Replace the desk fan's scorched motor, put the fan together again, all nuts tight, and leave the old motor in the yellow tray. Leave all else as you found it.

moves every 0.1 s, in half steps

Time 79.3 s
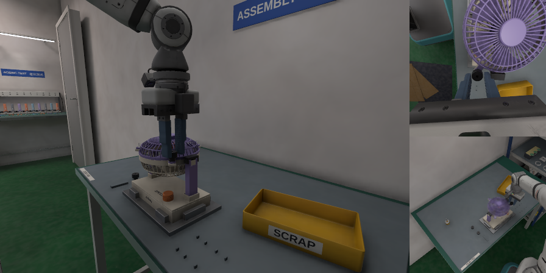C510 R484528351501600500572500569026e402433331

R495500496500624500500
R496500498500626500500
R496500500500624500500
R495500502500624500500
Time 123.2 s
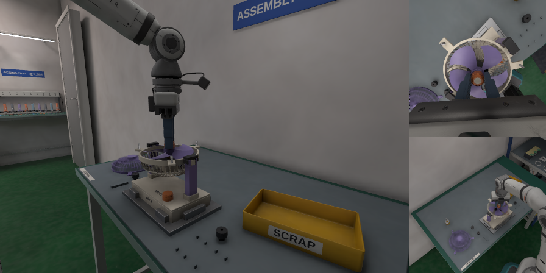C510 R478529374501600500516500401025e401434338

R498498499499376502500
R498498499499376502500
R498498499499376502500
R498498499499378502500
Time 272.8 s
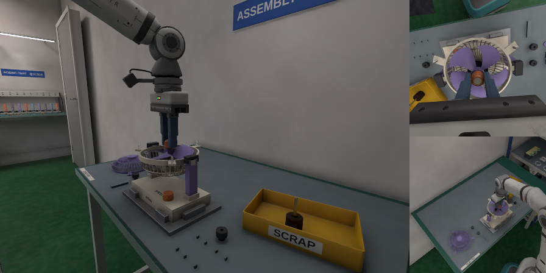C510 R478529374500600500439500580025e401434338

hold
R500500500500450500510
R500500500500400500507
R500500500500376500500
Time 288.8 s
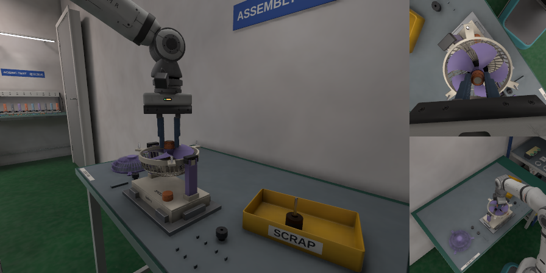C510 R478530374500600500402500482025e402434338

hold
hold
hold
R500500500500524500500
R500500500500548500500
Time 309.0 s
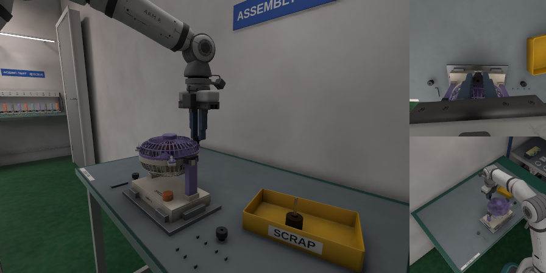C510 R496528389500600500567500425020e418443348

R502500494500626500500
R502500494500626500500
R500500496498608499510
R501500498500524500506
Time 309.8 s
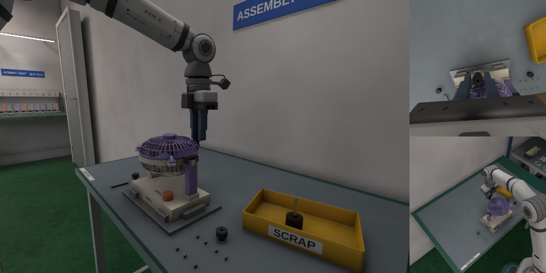C510 R496528389500600500567500426026e418443348

R497498503500376500500
R495498502500374500500
R495500502499392502484
R499500502500476500500
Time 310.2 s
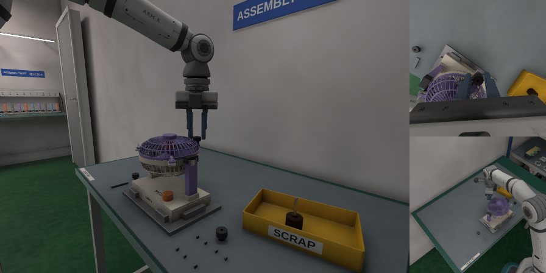C510 R495528390500600500600500494026e417443348

R504500500500566500500
R506498496500614500500
R504498495500624500500
R502498494498624499500
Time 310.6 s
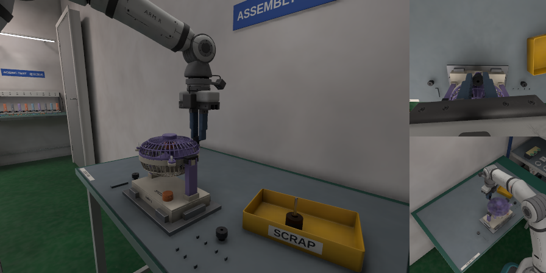C510 R496528390500600500566500425020e418443348

R502500494498624499500
R500500494500624500500
R500498496498608499510
R498498499498526499506
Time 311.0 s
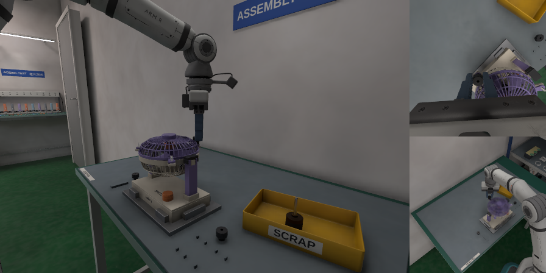C510 R497528389500600500494500400022e418443348

R499498502500434500500
R498500504500386500500
R498500504500376500500
R496500505500376500500
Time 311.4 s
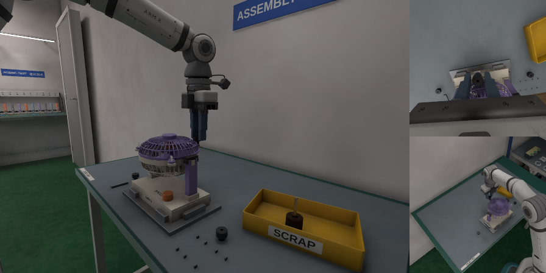C510 R496528389500600500567500426026e418443348

R494500504499376502500
R495500502499376502500
R497500501500392500484
R500498500500474500500
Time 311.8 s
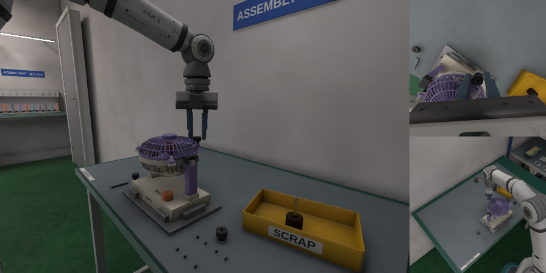C510 R495528390500600500600500494026e417443348

R503498499500566500500
R505500498500614500500
R505500498501624498500
R504500495501624498500
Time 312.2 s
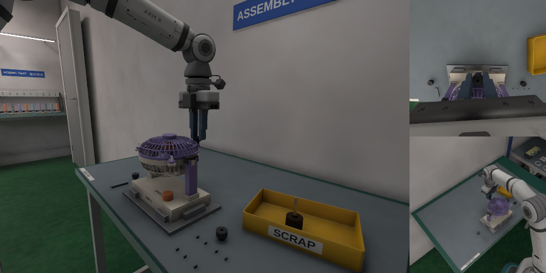C510 R496528389500600500566500425020e418443348

R502500494500624500500
R502500494500626500500
R500500496498608499510
R501500498498524499506
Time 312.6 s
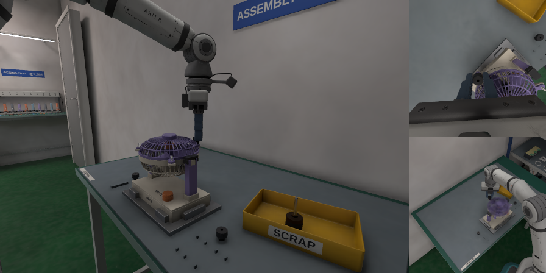C510 R496528389500600500494500400020e418443348

R499500502500434500500
R498500504500386500500
R498500506500376500500
R498500506500376500500
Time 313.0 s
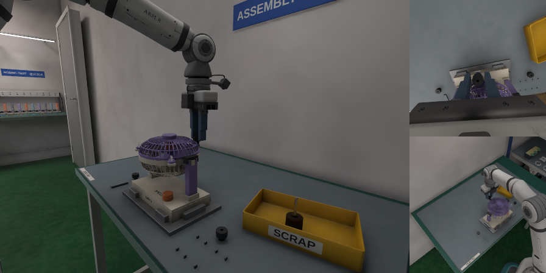C510 R496528389500600500567500426026e418443348

R497500503500376500500
R495500502499376502500
R495498502499392502484
R499500502500474500500
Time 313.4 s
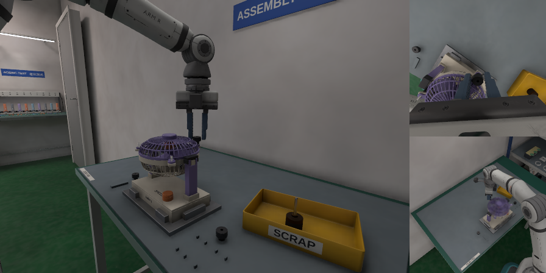C510 R495528390500600500600500495022e417443348

R503500499501566498500
R503500497500614500500
R504500495500624500500
R504500495498624499500
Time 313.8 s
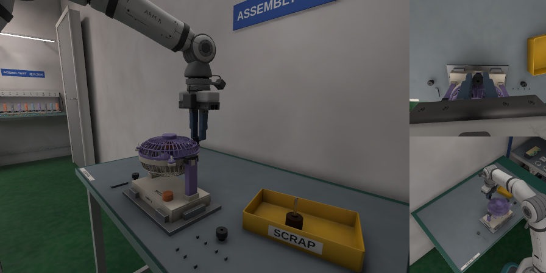C510 R496528390500600500567500425020e418443348

R502500494498626499500
R500500494498626499500
R500500494498616499500
R500500496498574499500
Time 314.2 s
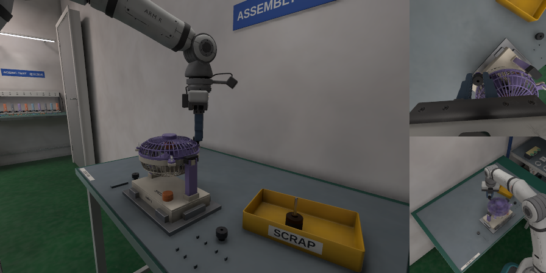C510 R496528388500600501488501401020e418443348

hold
hold
hold
R499500502498450499510
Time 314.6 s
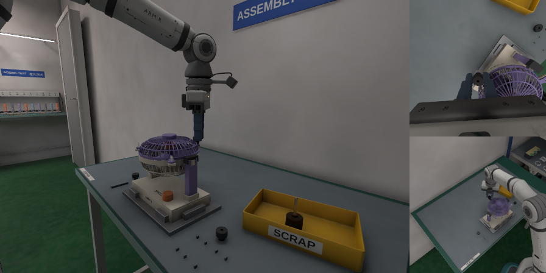C510 R496528388500600501486501401020e418443348

R498500504500400500506
R498500506499378502500
R496500505500378500500
R497500503500376500500
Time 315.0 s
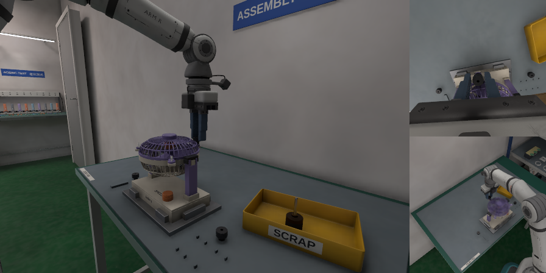C510 R496528390500600500567500425026e418443348

R495498502500376500500
R497498503500376500500
R497500503500392500484
R500500500500474500500
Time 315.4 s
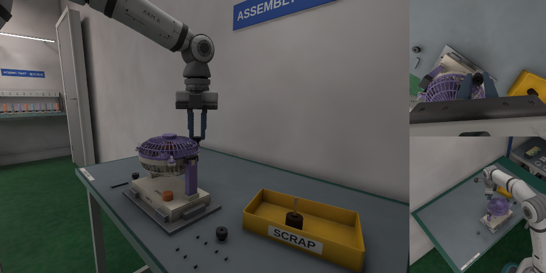C510 R495528390500600500600500494021e417443348

R503500499500566500500
R505500498500614500500
R503500497498624499500
R504500495498624499500
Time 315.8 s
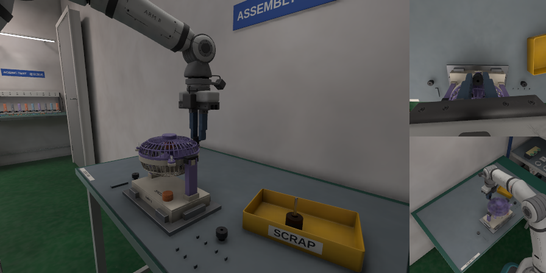C510 R496528389500600500566500425020e418443348

R502500494498624499500
R502500494498624499500
R500500496498608499510
R501500498498526499506
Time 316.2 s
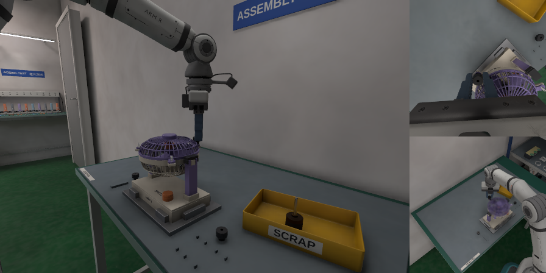C510 R496528389499600500494500400021e418443348

R499500502500434500500
R498500504500386500500
R498500506500376500500
R496498505500376500500
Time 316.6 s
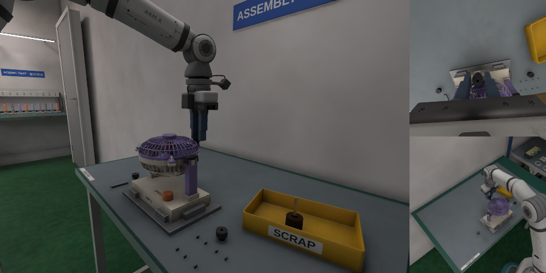C510 R496528390500600500567500426026e418443348

R497500503500376500500
R495500502500376500500
R495500502500392500484
R498498499500474500500
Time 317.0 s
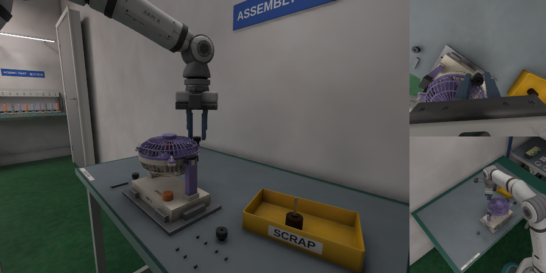C510 R495528390500600500600500494024e417443348

R503498497500566500500
R505500498500614500500
R504498495500626500500
R504498495498626499500
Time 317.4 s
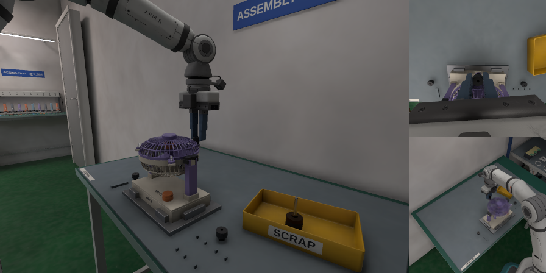C510 R496528390500600500566500425020e418443348

R502498494498624499500
R500498494499624497500
R500498496499608497510
R499498497498526499506
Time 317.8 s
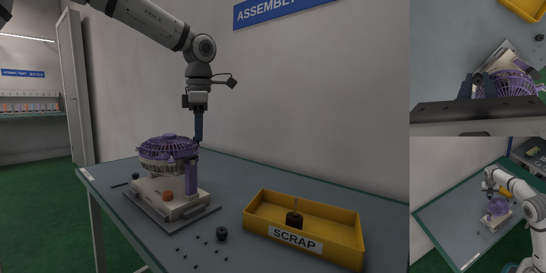C510 R496528389500600500494500400020e418443348

R499498502500434500500
R498500506500386500500
R498500506500376500500
R496500505500376500500
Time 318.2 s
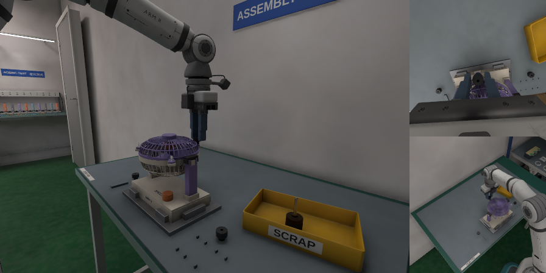C510 R496528389500600500567500426026e418443348

R497500503500376500500
R495500502500374500500
R497500501500392500484
R500498500500476500500
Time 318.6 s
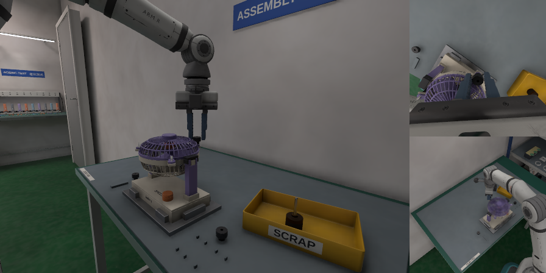C510 R495528390500600500600500494021e417443348

R503500499500566500500
R505500498500614500500
R503500497500624500500
R504500495498624499500
